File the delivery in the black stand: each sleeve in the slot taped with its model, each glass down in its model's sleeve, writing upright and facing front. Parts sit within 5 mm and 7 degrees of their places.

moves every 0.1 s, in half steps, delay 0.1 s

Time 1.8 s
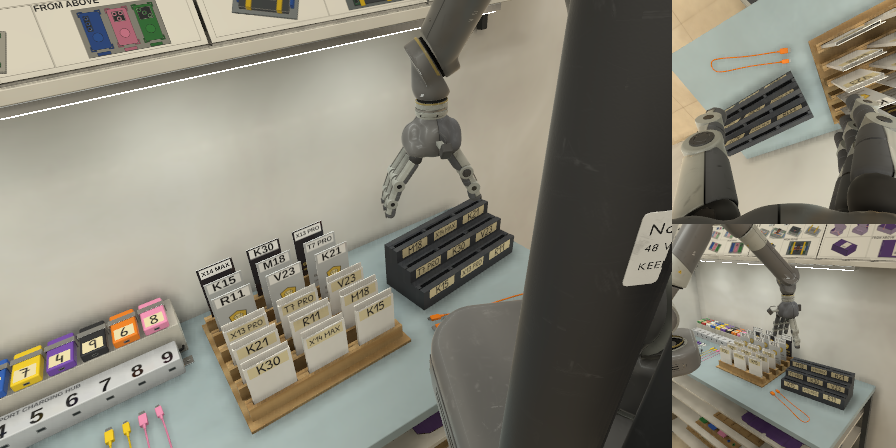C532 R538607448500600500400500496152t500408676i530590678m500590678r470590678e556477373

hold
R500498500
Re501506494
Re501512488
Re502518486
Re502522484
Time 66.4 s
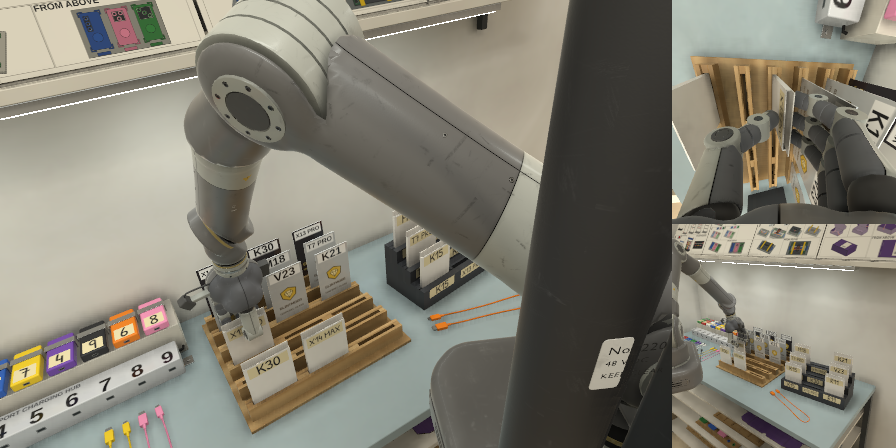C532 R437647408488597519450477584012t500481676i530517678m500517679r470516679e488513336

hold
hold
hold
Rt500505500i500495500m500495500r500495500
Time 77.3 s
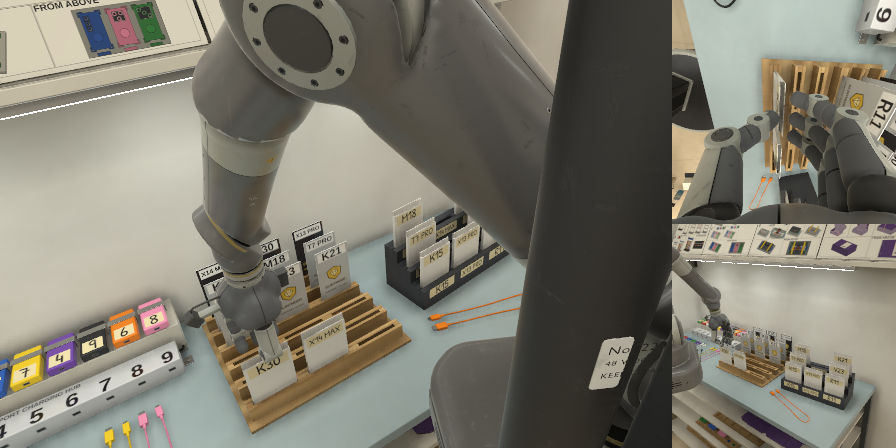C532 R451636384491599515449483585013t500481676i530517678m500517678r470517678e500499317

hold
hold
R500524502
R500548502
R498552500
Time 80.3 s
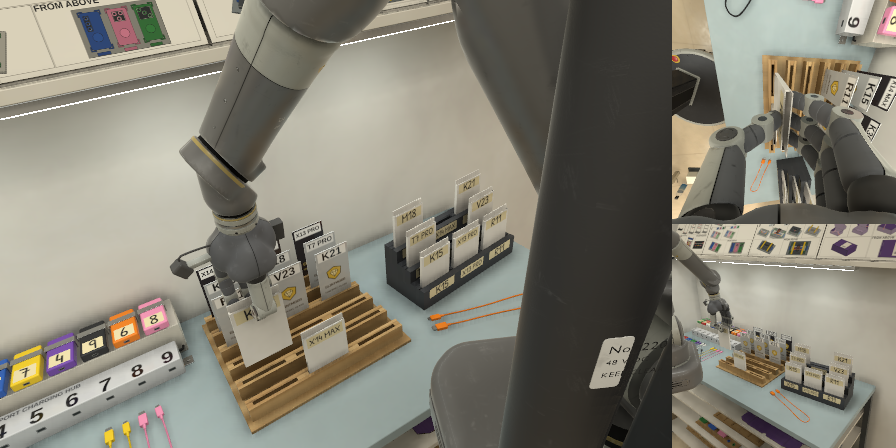C532 R456607387491599514448483584001t500487676i530511678m500511678r470511678e524484322

R571436547
R580450554
R584460559498498498500
R585468561
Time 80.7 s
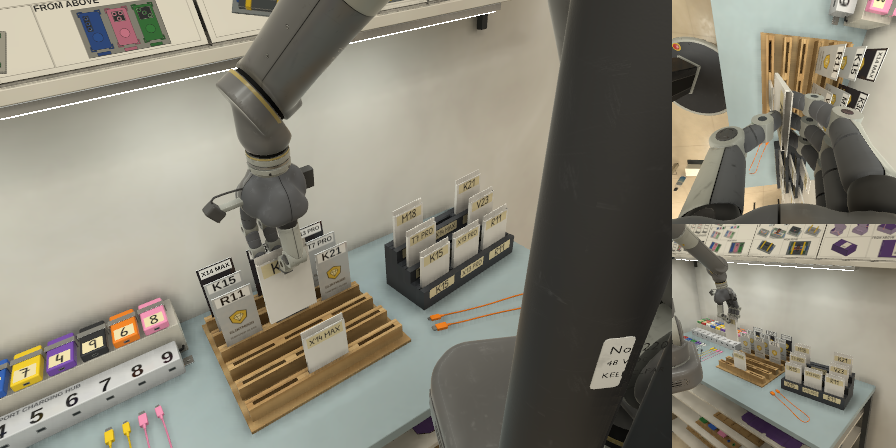C532 R473595398491599514448484584001t500487676i530511678m500511678r470511678e540479326

R585474561
R587480561
R587484561500498498500
R587488561
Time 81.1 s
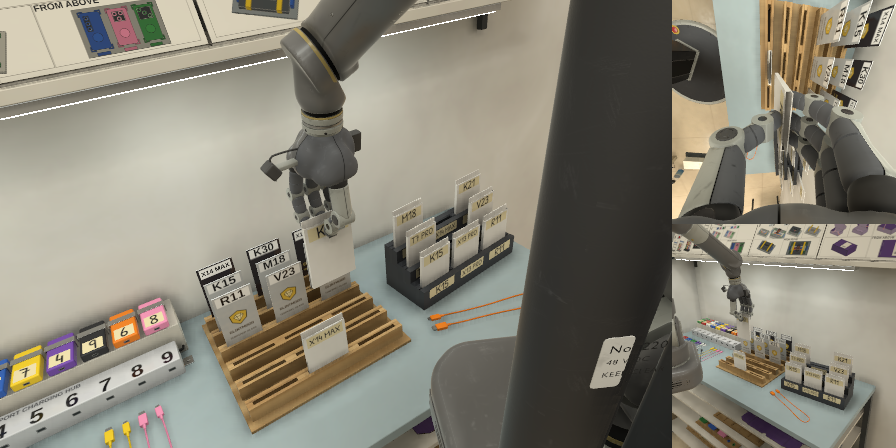C532 R490590410491599513447484583001t500487676i530511678m500511678r470511678e549478329

R587490563
R587490563
R587492565e480504514
R585496565500498500500
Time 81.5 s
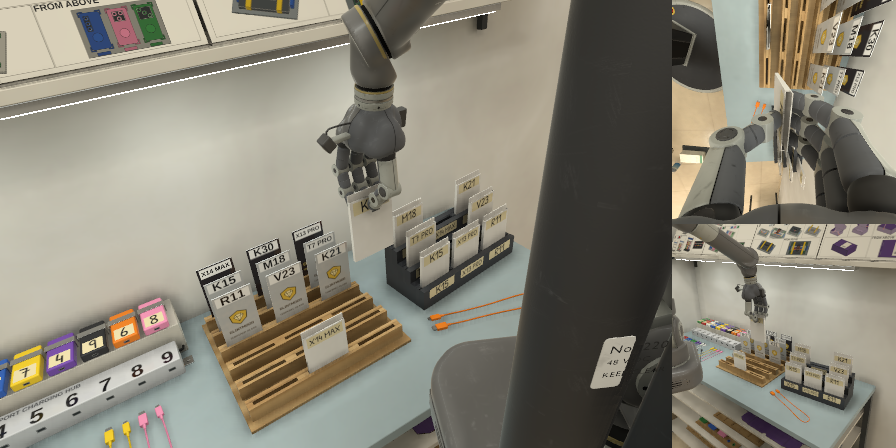C532 R513588426491599513446484583001t500487676i530511678m500511678r470511678e548478332

R585498565
R587498567500500498500
R585502567
R583506567500498498500
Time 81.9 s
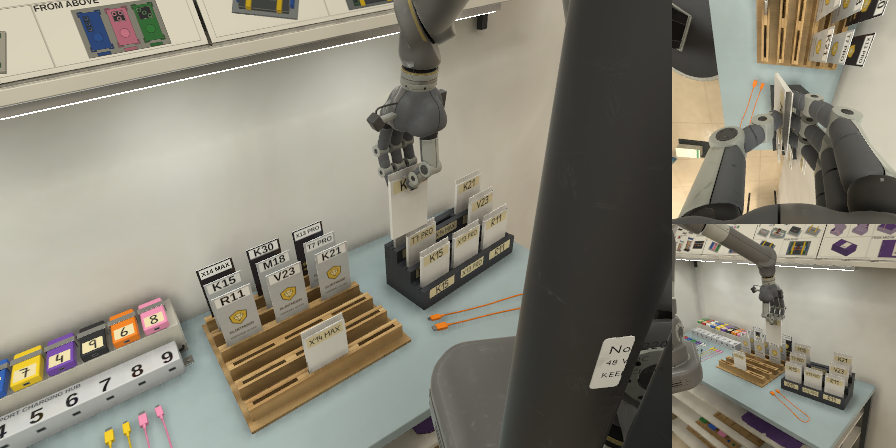C532 R531587440491599512445485582001t500487676i530511678m500511678r470511678e540481341

R582510568
R580516572
R576524574e480538582
R569534575e485544587
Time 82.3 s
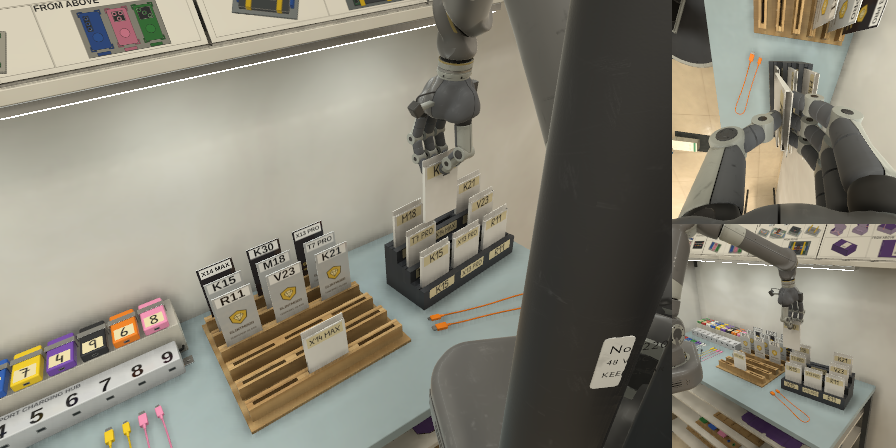C532 R547590454492599512445486582001t500487676i530511678m500511678r470511678e535488358

R560544574502498498500e496546586
R544556570e500548581
R527568562504498500500e499550574
R506582547e495548560
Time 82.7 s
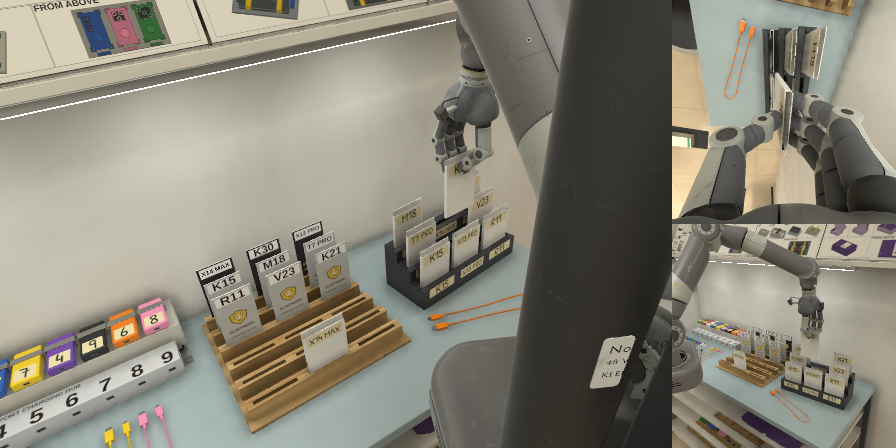C532 R559602470492599511443486581001t500487676i530511678m500511678r470511678e535499377

R492588531504500500500e492542547
R488578519504500500500e490534535
R488560513
R491534505504500500500
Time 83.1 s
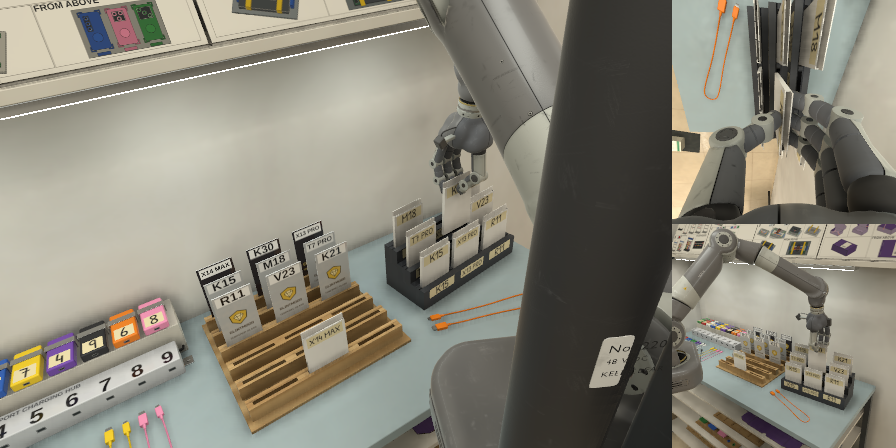C532 R558619477491599512443485581001t500487676i530511678m500511678r470511678e533508386

hold
hold
hold
hold
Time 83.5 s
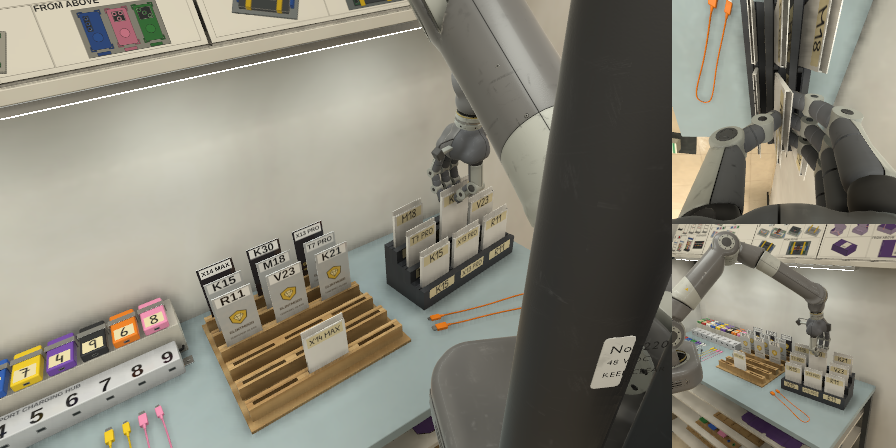C532 R558622477491599513443484581001t500487676i530511678m500511678r470511678e533508386

hold
R498510502500498500500
R498522502498498500500
R498532502498498500500
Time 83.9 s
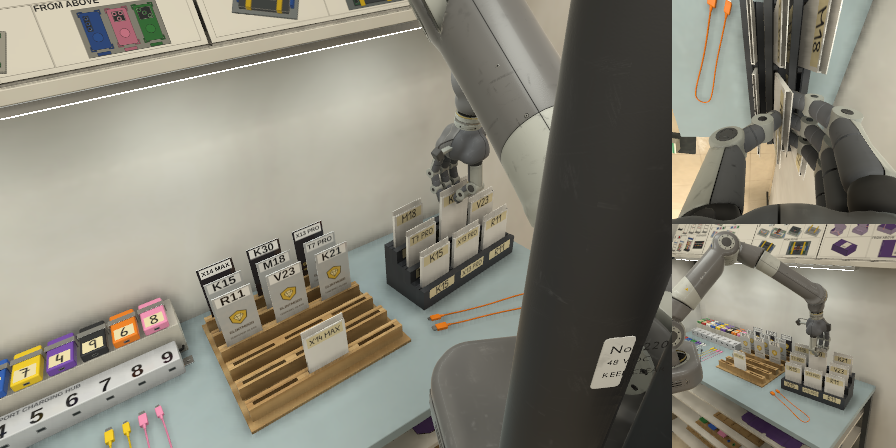C532 R557624478491599513442484580001t500487676i530511678m500511678r470511678e533509387

R500538500
R502544500
R500546500
R500538500
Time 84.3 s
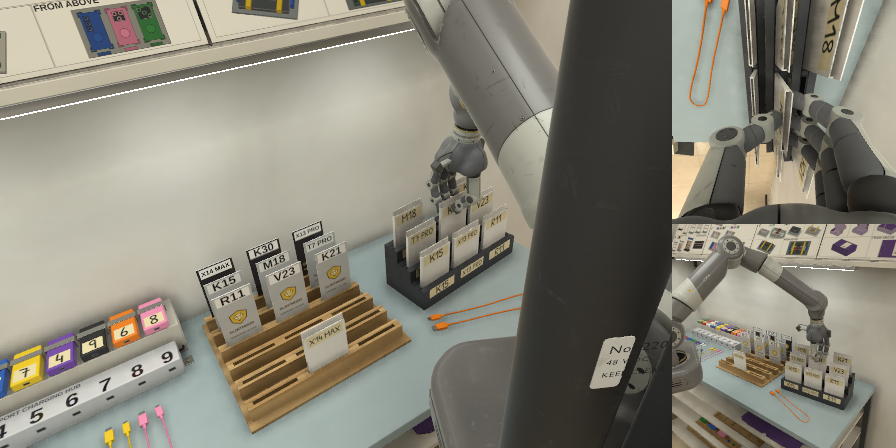C532 R557633478491599512442485580001t500487676i530511678m500511678r470511678e533513391

R500522500
R500510498
hold
hold
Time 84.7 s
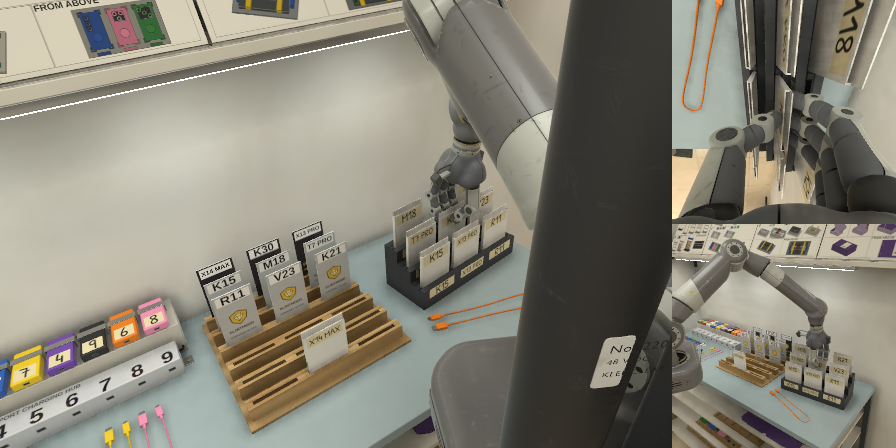C532 R557637478491599512442484580001t500487676i530511678m500511678r470511678e533515392

hold
Rt500511496i500494498m500493498r500494498
Rt500501500i500499500m500499500r500499500
Rt500499500i500501500m500501500r500501500
Rt500498500i500503500m500503500r500503500
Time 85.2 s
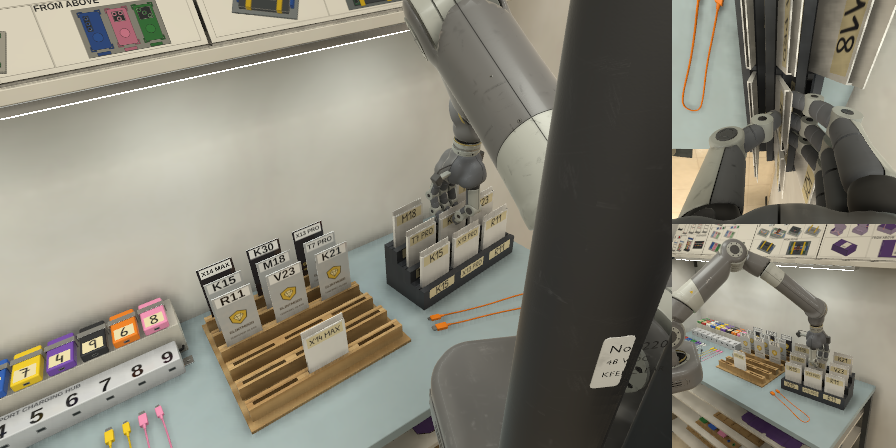C532 R557637478491599513442484580004t500485676i530512678m500512679r470512678e533515392

Rt500497499i500504499m500504499r500504499
Rt500497499
Ri500502500m500503500r500503500
hold
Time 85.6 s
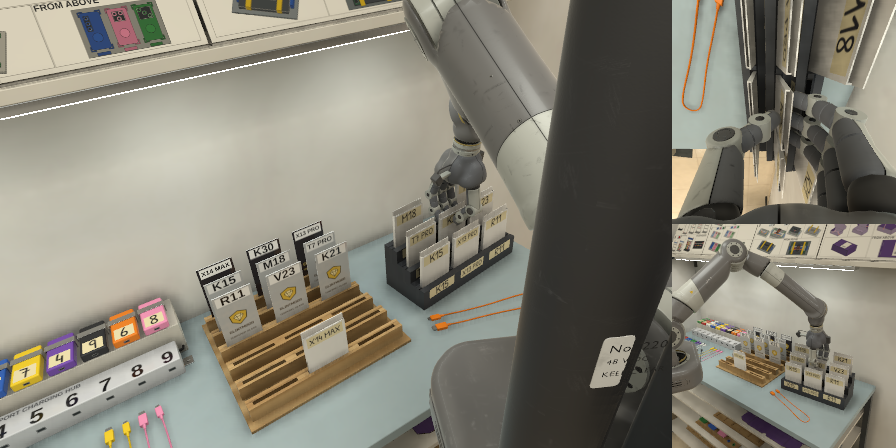C532 R557637478491599513442484580011t500482676i530516677m500516678r470516678e533515392

R500492500t500499500e494500497
R500476500e495492491
R498458500e500482484
R500444500e500478480
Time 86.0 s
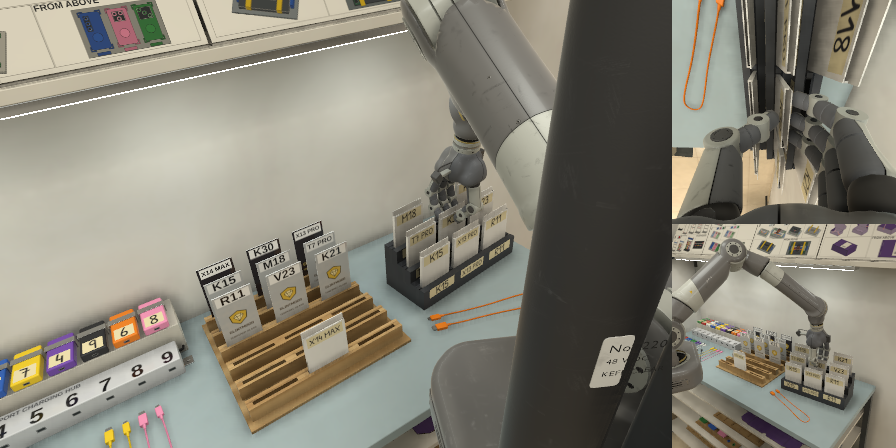C532 R557634478491599513442484580012t500481675i530516678m500517678r470516678e533513390

R493444491e497472473
R481452475e490466465
R465462457500502500500e483462454
R450472444e479462443
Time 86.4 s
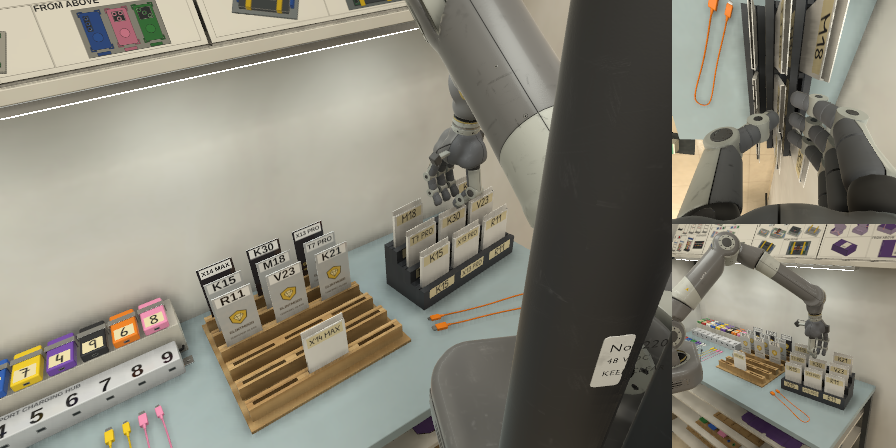C532 R554622474491599513442484580012t500481675i530517678m500517678r470516678e531505382

R441480436498502500500e475462439
R434488431498502500500e476464437
R428496427500502500500e476466433
R425502422500502500500
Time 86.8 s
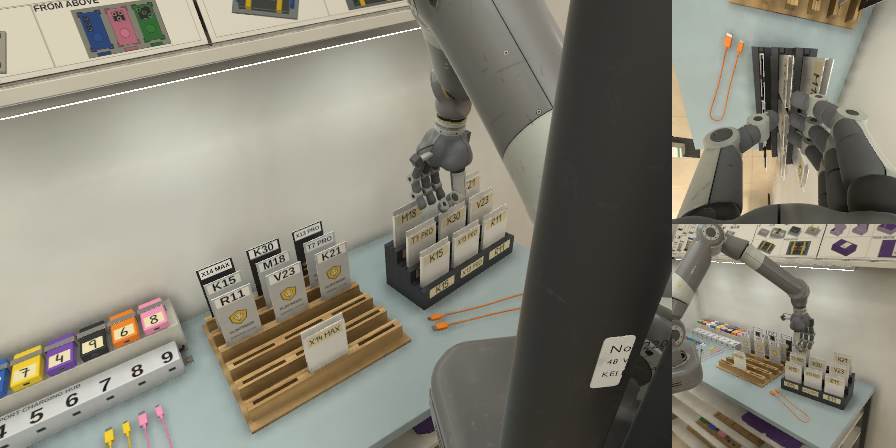C532 R538618457491599514444483581012t500481675i530517678m500517678r470516678e525496367

R425506424498502500500
R424512426498502500500
R424514426498502500500
R425516424498502500500e479488445
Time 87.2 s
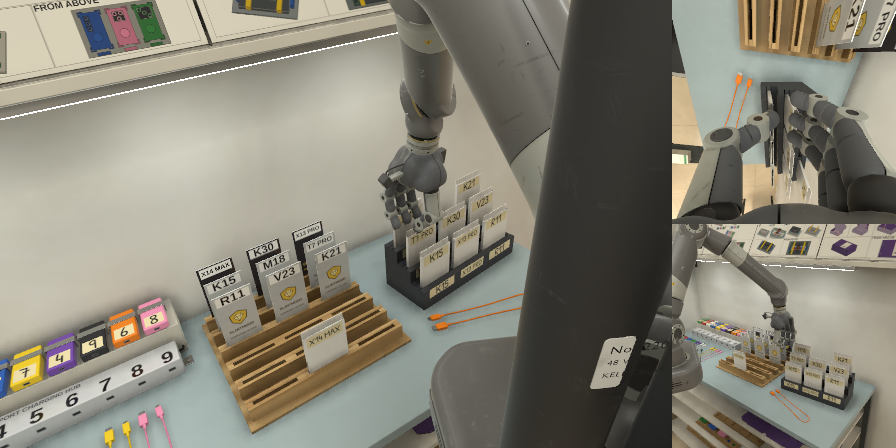C532 R523620443491599514445484582012t500481675i530517678m500517678r470516678e522491353

R424518426500502500500e478492447
R424520426500502500500e480494449
R424522426500502500500e480498451
R424524428500502502500e477502455
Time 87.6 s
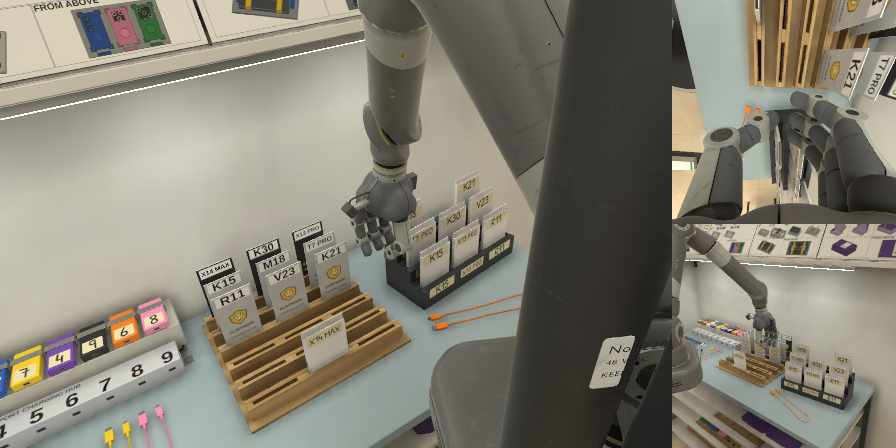C532 R507624426491599514446483583012t500481675i530517678m500517678r470516678e517490342

R424524428498502502500e475504457
R424524430498502500500
R429526435500502500500
R435526440
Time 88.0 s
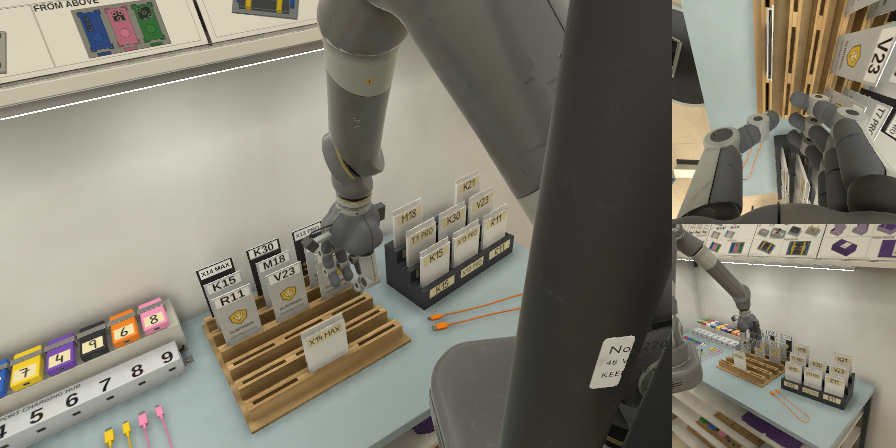C532 R489630410492599514448484584012t500481675i530517678m500517678r470516678e511492332

R444524449500502502500
R454522460
R469516474
R487506490500500500500
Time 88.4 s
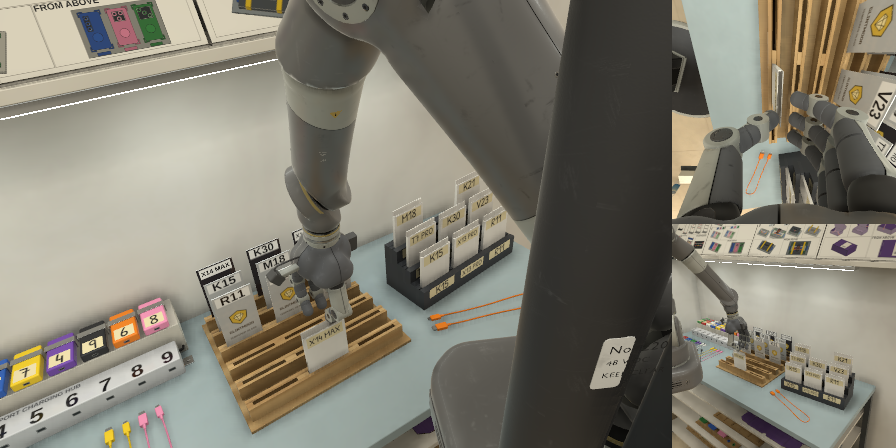C532 R477636399491599514449483585012t500481675i530517678m500517678r470516678e506494327

R498500498
hold
hold
R502524500
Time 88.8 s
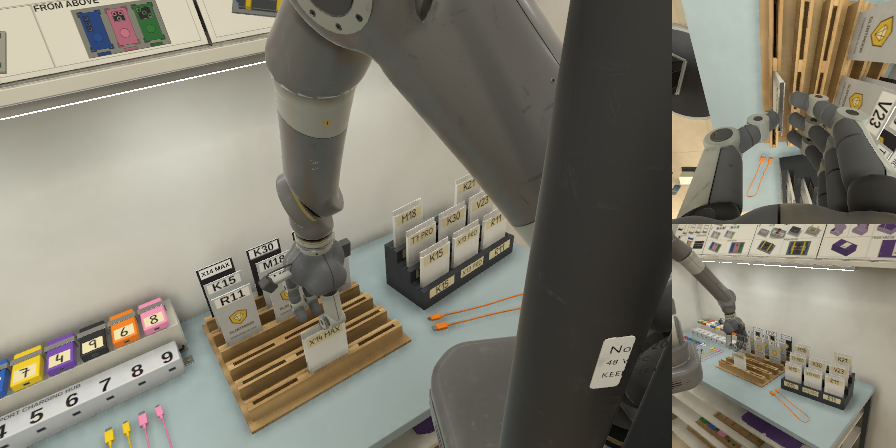C532 R477636399492599514449483585012t500481675i530517678m500517678r470516678e506495326

R502548500
R500552502
R500542500e479520522
R500522498e489512511
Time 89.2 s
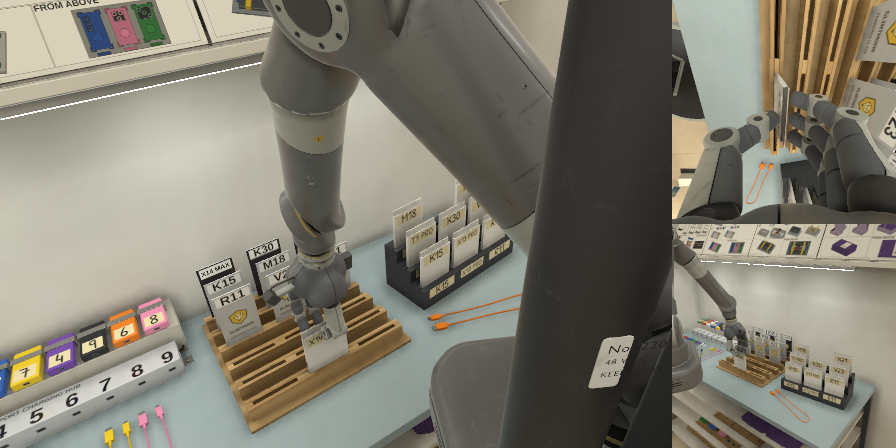C532 R477646399492599514449484585012t500481675i530517678m500517678r470516678e501499332

R502506498e497502506
Re502498502
hold
Rt500503500i500497500m500496500r500496500
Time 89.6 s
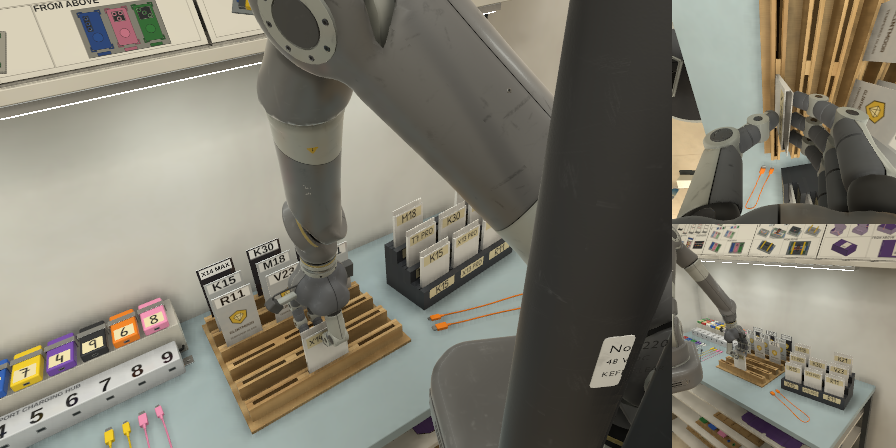C532 R477647399492599514449483585012t500481675i530517678m500517678r470516678e500499333

Rt500504500i500496500m500495500r500495500
Rt500504500i500496500m500495500r500495500
Rt500504500i500496500m500494500r500495500
Rt500499500i500496500m500494500r500495500
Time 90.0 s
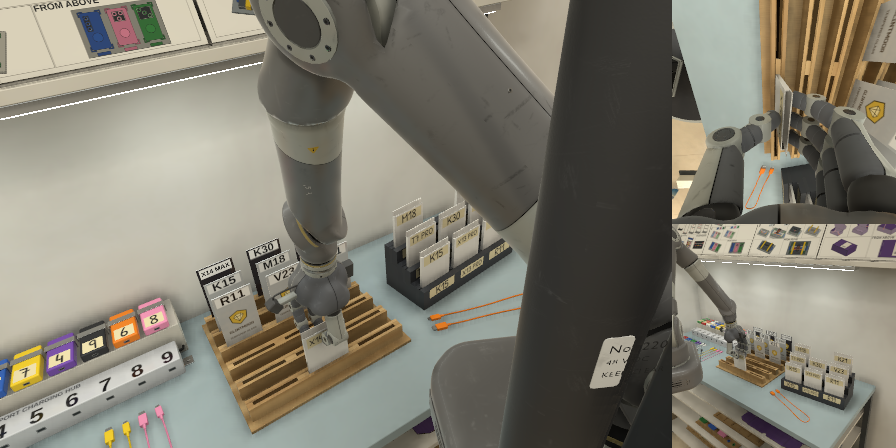C532 R477647399491599514449483585005t500484676i530513678m500512679r470512678e500499333

Rt500501500i500501500m500499499r500499500
Rt500509496i500497498m500496497r500497498
Rt500518492i500493497m500493496r500493496
R500498500t500523489i500489496m500488495r500489495
